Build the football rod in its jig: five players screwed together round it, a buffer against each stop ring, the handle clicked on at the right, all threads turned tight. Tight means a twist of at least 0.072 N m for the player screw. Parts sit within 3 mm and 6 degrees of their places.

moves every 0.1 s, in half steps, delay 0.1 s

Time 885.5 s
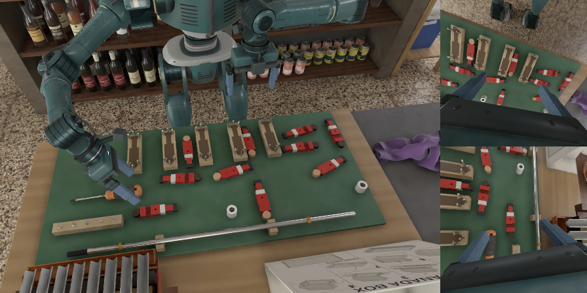C552 R448676353550586488533469411110e391642426 L523652419500600500597500525110e587609455

R530490502520512534500e560450461
R516482501516514536500e555446468
R506476499512516535500e549450477
R500470498506516532500e545456480
R496468497503514529500e537458485
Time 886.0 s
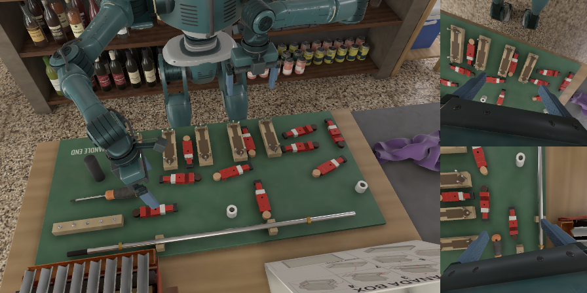C552 R457673352522598499528493404110e407629416 L523652419500600500597500525110e587609455

R495470495501512525500e534462490
R495474495500512520500e530470491
R496480497499508514500e519478495
R496488499500506508500
hold
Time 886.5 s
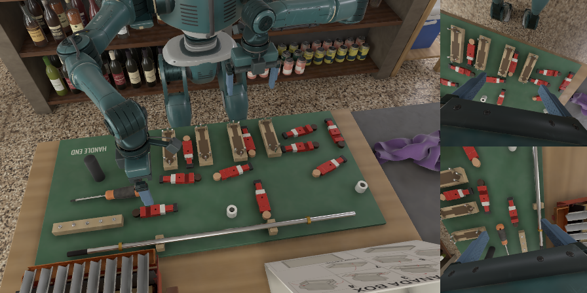C552 R456666351501600499518499402110e415621414 L523652419500600500597500525110e587609455

R500498500
hold
hold
R500518500500500500460 L515516497500486500460
R500542500500500500460 L532534492500468500460
R500572500500500500460 L556558486500446500460
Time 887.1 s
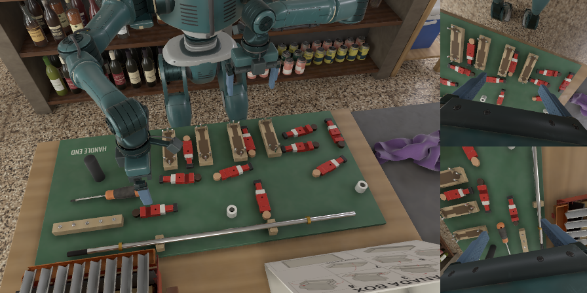C552 R456666351500600500516500401106e415620414 L523653419500600500596500528106e587610456

R502592500500498500460 L572576483500428500460
R500604500500500500460 L583586481500418500460
R500600500500500500464 L587590480500414500465
R500580500 L587590480500414500500
R502556500 L587590480500414500500
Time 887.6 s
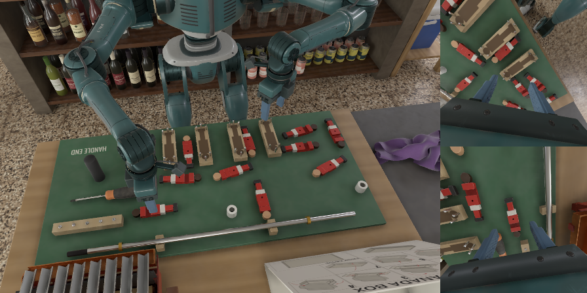C552 R456688351500600500516500401061e415631414 L542672414500600500561500579061e598619463

R500528498 L585588481500416500500e527532531
L581582483498422500500
L564566486498436500500
L545546490500456500500
L522522494500478500500
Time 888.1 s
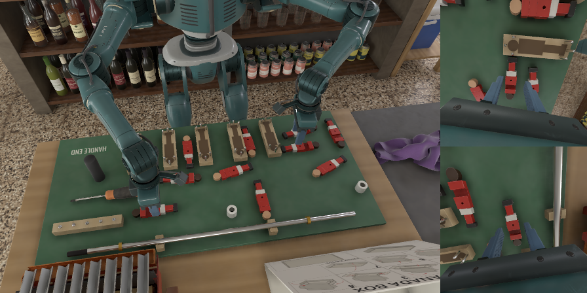C552 R456696351500600500517500401043e416634414 L563693410500600500495500600044e604628471

L509508498500492498500
hold
hold
hold
R498512502 L502512500498500500500
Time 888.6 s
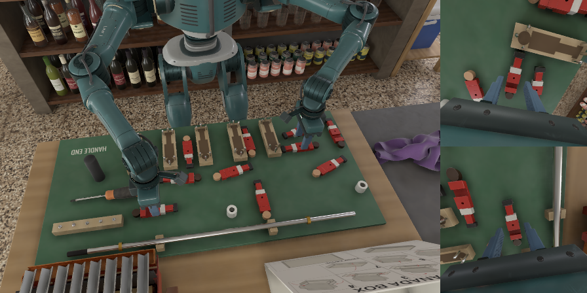C552 R456696351500600500517500401043e416634414 L565696409500600500484500599044e604629471

R493526505498502500500 L502524500
R491536504 L502532502500498500500
R493536503 L502532500
R498532500 L502530500
R502528500500500500460 L500526500498500502460
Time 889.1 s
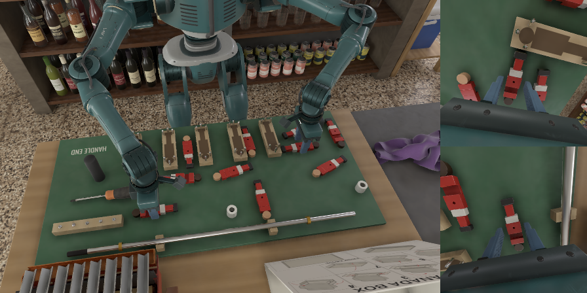C552 R454703352500600499516499401043e415637415 L566703409500600500483500599044e604632471

R502518500500500500460 L498516500500500500460
R500506500500500500460 L500506500500500500460
hold
L500498500500500500460
L500498500500500500467
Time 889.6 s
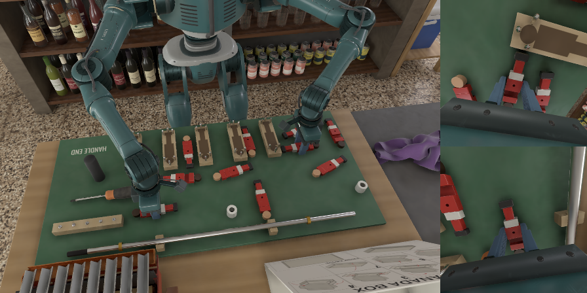C552 R454706352500600499516499401029e416639415 L566706409500600499483501599030e604634471

hold
L500500500
R498496500 L500496500
R498476500 L500476500
R497454504500496500500 L500450500
R489440524500478500500 L496420499500502500500
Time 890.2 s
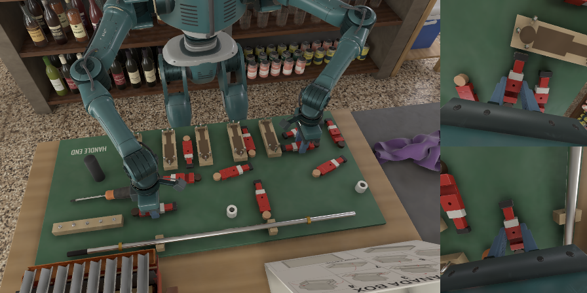C552 R454703352500600499516499401029e415638415 L566703409500600499483501599029e604633471

R478442551502458500500 L488408500500506500500
R466460573500436500500 L457426500500524500500
R459484588502422500500 L424460502500544500500
R455500597502414500500 L392486502500562498500e460490452
R455502597502412500500 L375496503500572500500e446492441
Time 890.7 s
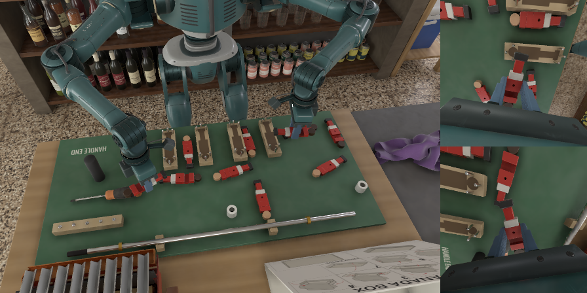C552 R447693368500600498561499421029e397633421 L555686409500600499506501600029e603626469

R455502599502412500500 L365500503500578500500
R455500599502412500500 L365500503500578500500
R457500598502414500500 L365500503500578500500
R461500590502418500500 L365500503500578500500
R468502571502436500500 L365500503500578500500
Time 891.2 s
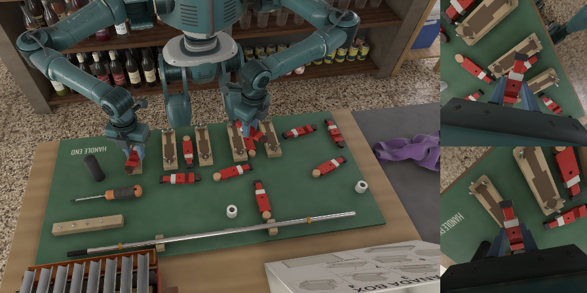C552 R436693392500600498599499486029e377631435 L520686410500600500569500573029e585625453

R476502552502454500500 L365502503500578500500
R487502528502476500500 L377506503500570500500
R496500509 L398514503500558502500
R502500500500498500500 L437530500500538502500
L471540501500518502500
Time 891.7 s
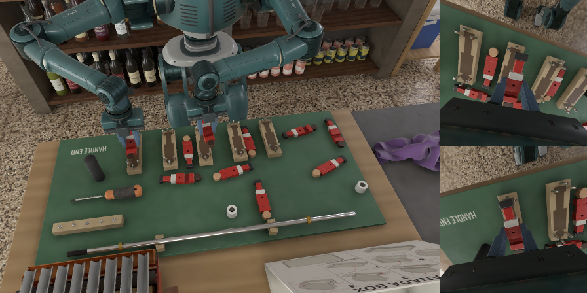C552 R432693402500600499599500514029e370630443 L491688410500600500597500524029e559627442

L494530501500506500500
hold
hold
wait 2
R498508500500502500500 L500508498
R498518498 L501518496502500500500
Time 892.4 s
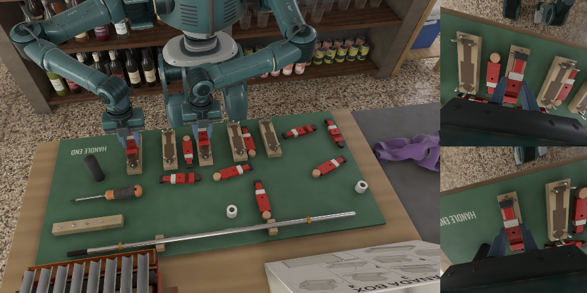C552 R432693402500600499599500515029e370630443 L488693410500600500599500515029e555630441

R500526498 L500526498
R500526500 L500526500
R500524502 L500524500
R500520500500500500500e503498496 L500520500
R500514500 L500512500
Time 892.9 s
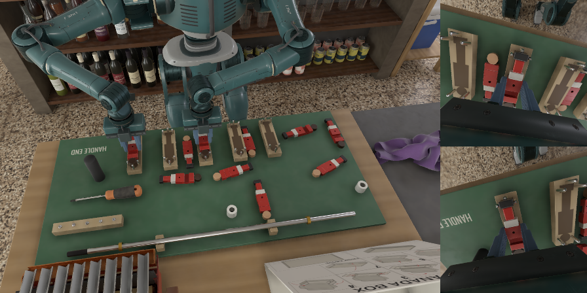C552 R432699401500600499599500514029e370632443 L488699410500600501599500515029e554633442

R500504500500500500510 L500504500500500500510
R500500500500500500509 L500500502502500500509
hold
L500500500
R500496500 L500496500
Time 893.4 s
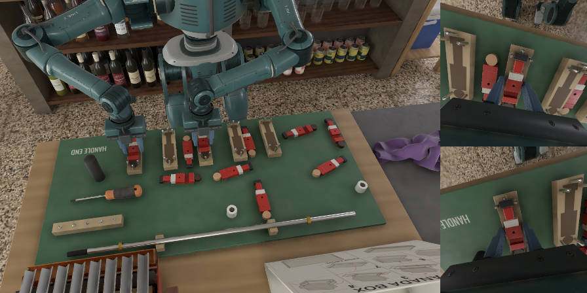C552 R432701401500600499599500514038e371631442 L488701410500600502599500515038e554634442

R500478500 L500480500
R508462501 L506462501500494500500
R535466500 L530464504500476500500
R569482503 L556478506500456498506
R602496501 L582492509500434498500
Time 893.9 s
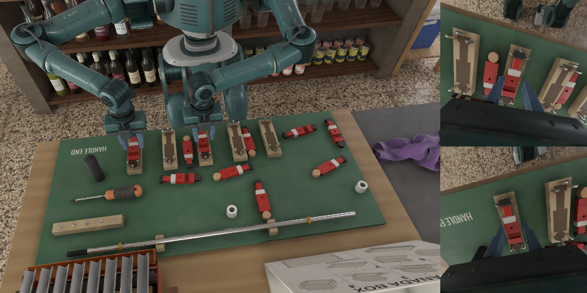C552 R434695401501600499599500514038e371630441 L490695410500600501598500522038e557631442

R624504501 L597500512500420498500
R632508503500498500500 L605502514498414498500
R626508503e600516435 L605504514498414498500
R599506504e584508453 L605502516500412500500
R571502503 L605502516500412500500
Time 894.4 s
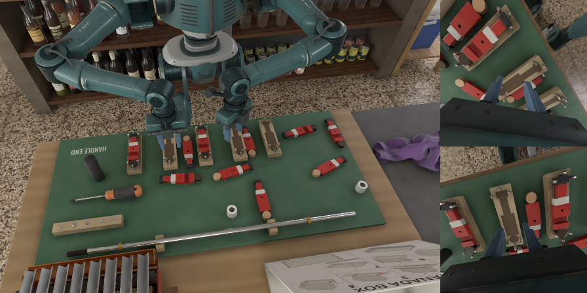C552 R465696402500600500599500515038e393635423 L514694413501600500561499579044e579630449

R535502500 L605502514500412498500
R510500500 L603502513500414498500
L605502514500412498500
L605502516498414500500
R500500500 L605504516498412500500
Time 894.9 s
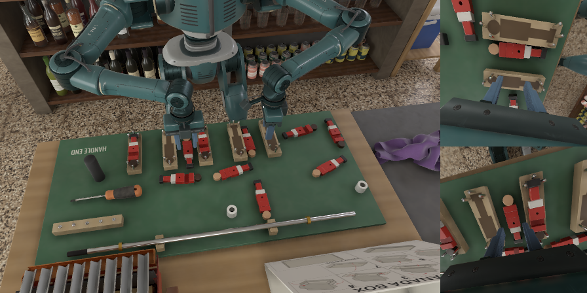C552 R474696402500600500599500514038e401636419 L539695417500600500495500600044e599630464

L605504514500414500500e547494564
L605502514500412500500e541490563
L603502513500414500500
L605502516500414500500
L605502514500412500500
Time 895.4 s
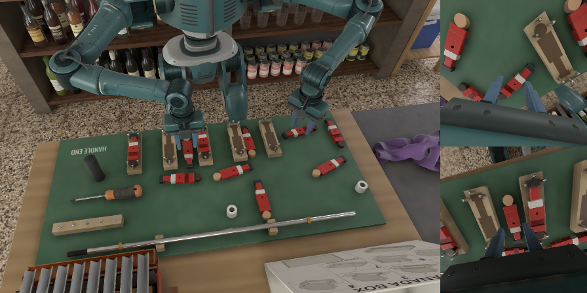C552 R474696402501600500599499515038e401636419 L569695421500600500420500560044e611629482

L603502513500414500500
L597502512500420498500
L577502511500436498500
L551500508498456500500
L526500503498478500500
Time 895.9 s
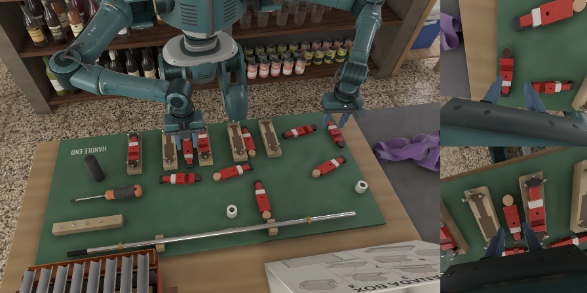C552 R474696402501600500599500515038e401636419 L593696425500600500400500497044e617629495

L510500502
hold
hold
hold
R500514500 L498514500502498500500
R500528498 L498528500
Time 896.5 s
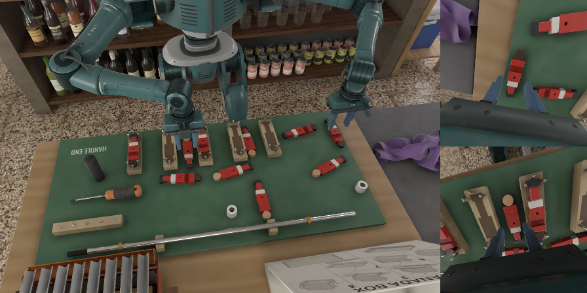C552 R474697402501600499599500515038e401636419 L598696425500600499402500482044e617629497

R500536498 L500534502
R500532498 L500532500
R500530502 L500530500
R500526502 L500528500
R500516500
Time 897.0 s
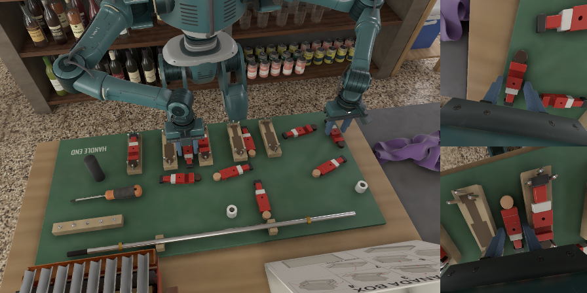C552 R474705402500600500599500515038e402639420 L598704425500600500402500481044e617631495

R500506500500500500462 L500506502500500500460
L500500500500500500460
L500500500500500500460
L500500500500500500466
hold
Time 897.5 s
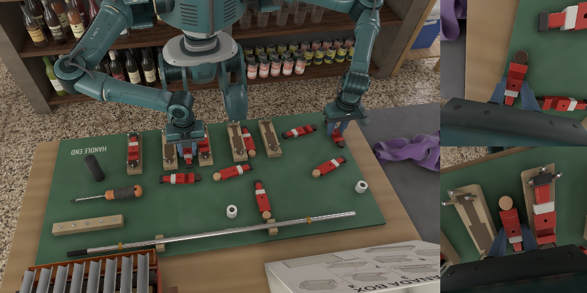C552 R474706402500600499599500515029e402640420 L598706425500600500402500481030e616632495

hold
R502496500 L500496500
R502478500 L500476500
R501458496500508500500 L494454499e504478503
R502446488500534500500 L468440496
R506446481500562500500 L436440492
R510460478500578500500 L401460487500502500500
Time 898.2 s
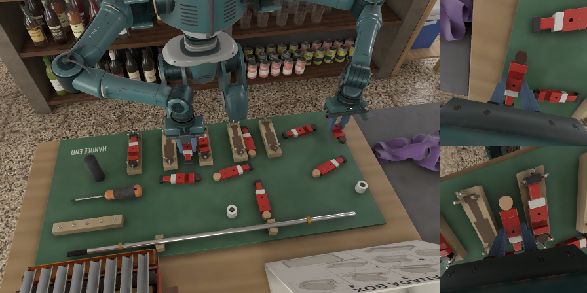C552 R475699401500600500600500505029e402638419 L595698425500600500402500481029e617629495

R510480478500584500500 L379486485
R510492478500586500500 L367500483500504500500
R509498475500586500500 L365502483
R511498476500586500500 L365500485e452504418
R510500478500584500500 L374500486502502502500
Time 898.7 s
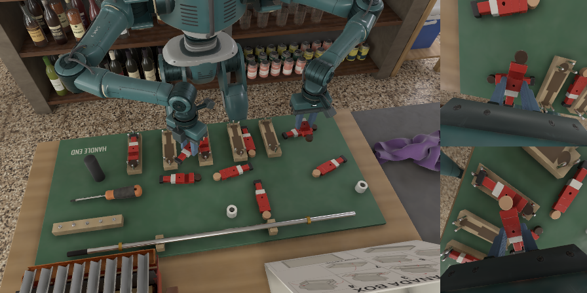C552 R477694395500600500577500436029e406637418 L565693421501600500401501484029e610630480

R508498477498586500500 L400500489
R510500478498586500500 L430500493500502500500
R511500476500586500500 L466500496
R511500476500586500500
R511498476500586500500
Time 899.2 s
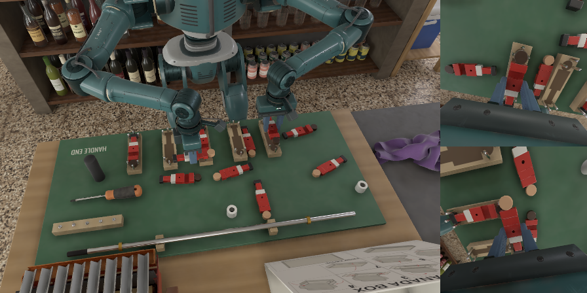C552 R479694390500600499518499402029e410639417 L543693419501600501401501485029e599631465

R510498478500586500500
R510500478500586500500
R510500478498586500500
R511500476498586500500
R511498476500586500500
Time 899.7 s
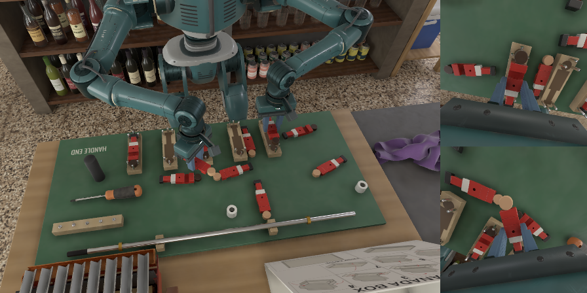C552 R482694383500600500444500417029e415640416 L542694419501600500401501485029e600631465

R511498476500586500500
R513498476500584500500
R511500476498586500500
R511500476498586500500
R511500476500586500500e521496498
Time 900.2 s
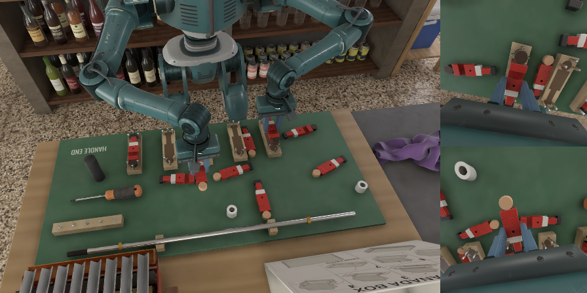C552 R485694376500600500401500487029e421641415 L542694419501600500401501485029e600631465

R510500478500586498500
R511498476500586500500
R511500476500586500500
R511500476500586500500
R511504476498586500500
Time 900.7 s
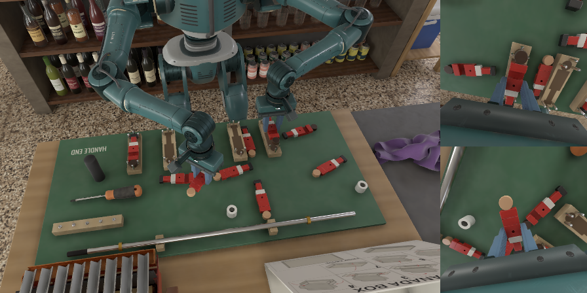C552 R488694370500600500421500561029e427641414 L542694419501600500401501485029e600631465

R511512476498584500500
R508520477500578500500
R507530483500558500500
R504534491500536500500
R501526496500516500500
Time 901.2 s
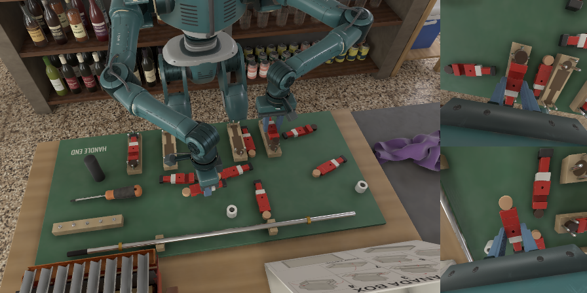C552 R490698364500600500478500597029e434643414 L542694419501600500401501485029e600631465

hold
hold
hold
hold
R500508502500502500500 L498508500
R501518504 L498518502500500502500
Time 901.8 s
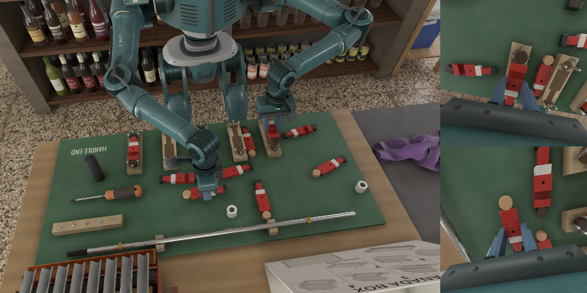C552 R490701364500600500485500599029e435644415 L542694419501600500401501485029e600631465

R502526502 L500524502
R502522500 L500524500
R500514500 L500522500
L500520500
L500512500
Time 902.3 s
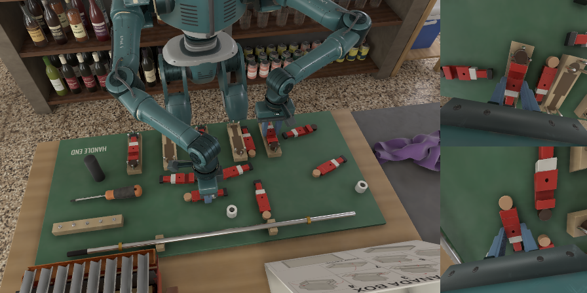C552 R490706364500600500486500599029e436646416 L542699419500600500401500485029e599634466

R500498500500500500510 L500504500500500500510
R500500500500500500509 L500500500500500500509
hold
hold
R500496500 L500496500
R500478502500496500500 L500482500
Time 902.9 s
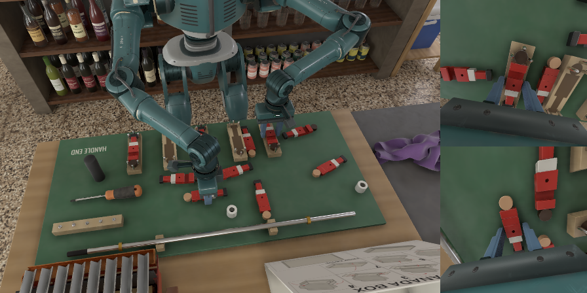C552 R490706364500600500486500599038e436646416 L542701419500600500401500485038e599634466

R497460504500486500500 L502466500500504500500
R491462506500458500500 L514466503500520500500
R484476511500432500506 L527476507500540500506
R479488512500418500500 L539490511500558500500
R479494514500412500500 L546498513500570500500
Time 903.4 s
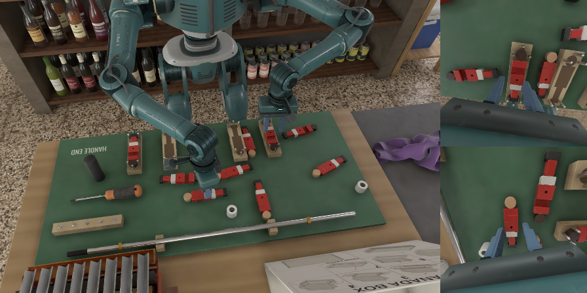C552 R488699366500600500459500591041e432644415 L545695420500600500400500499042e601631468

R477498514500410500500 L550506514500576500500
R477498514500410500500 L552506514500578500500
R479498514500412500500 L550506514500578500500e522488533
R479498514500410500500 L550504514500578500500
R479498514500410500500 L549504511500576500500
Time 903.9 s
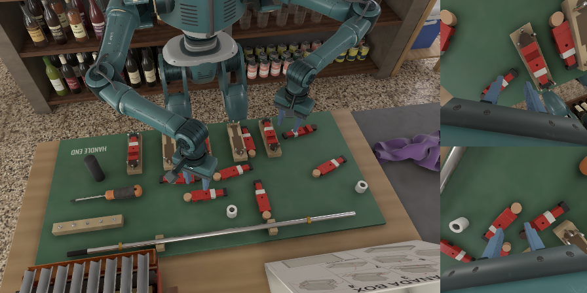C552 R483698369500600500406500535044e423642415 L558695423500600500421500561044e608629477

R477498514500412500500 L547504511500570500500
R477498514500412500500 L535504509500554500500
R477498514500412500500 L523502506500538500500
R479498514500410500500 L511500504500520500500
R479498512500410502500
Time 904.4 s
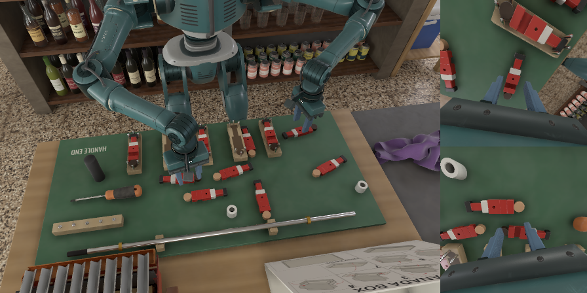C552 R477698373500600499410500456044e415641416 L568696426500600500464500593044e612628484

R479496512500410502500 L500500500
R477496512500412500500
R477498514500412500500
R479498512500418500500
R484498509502434500500
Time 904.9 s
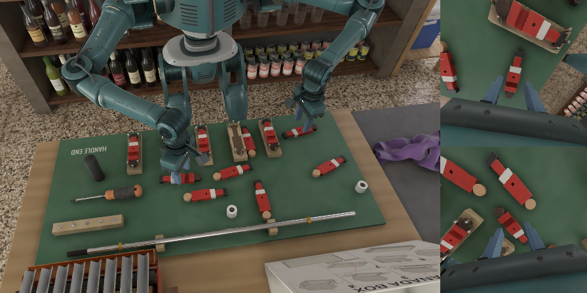C552 R471697376500600499469499405044e408639417 L568696426500600500467500594044e613628485

R489498506502452500500
R495500503500474500500
R498500502
hold
hold
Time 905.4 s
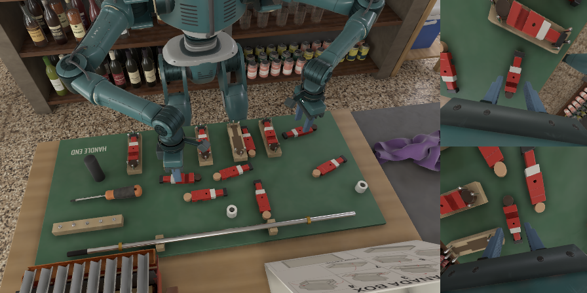C552 R469697378500600499506499400044e406638418 L568696426500600500466500594044e613628485

hold
R500514500 L500512500500500498500
R500526500 L500526500
R500534500 L500534500
R500532500 L502534500
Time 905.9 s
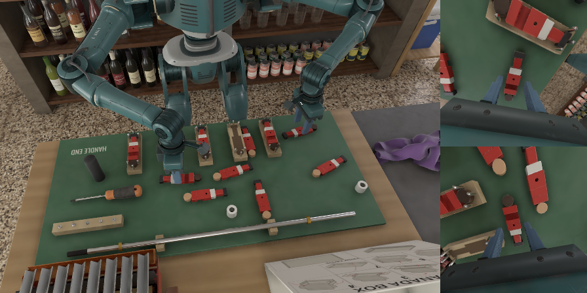C552 R469700378500600500505500400044e406639418 L568699426500600500467500594044e612629484

R500530500 L502530500498500500500
R500526500500500500460 L500526500498500500460
R498516500500500500460 L500516500500500500460
R500506500500500500462 L500506500500500500460
L500500500500500500466
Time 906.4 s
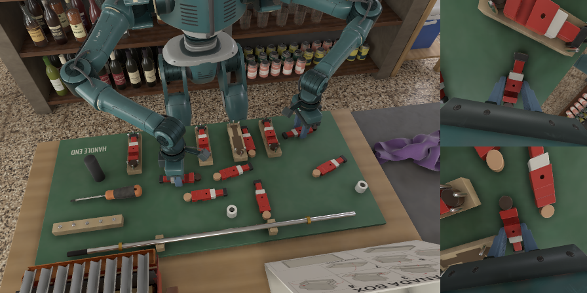C552 R469706378500600500505500400029e406642419 L568706426501600500466500594030e612632484

hold
hold
R500498500 L500496500
R500480500 L498480500
R500458502500504500500 L494458499500504500500
R495434513500522500500 L478442496500520500500
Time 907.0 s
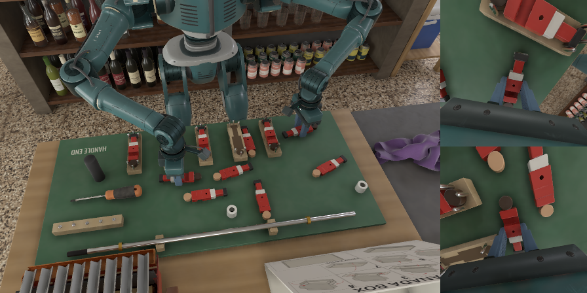C552 R469704378500600500505500400029e406642419 L568703426501600500467500594029e612632484

R488426530500546500500 L459440490500540500500
R484444544500566500500 L436460486500562500500e474480452
R480470551502576500500 L422482483500574500500
R479490555502582500500 L414498482500580500500
R482496554502584500500 L414500482500582500500
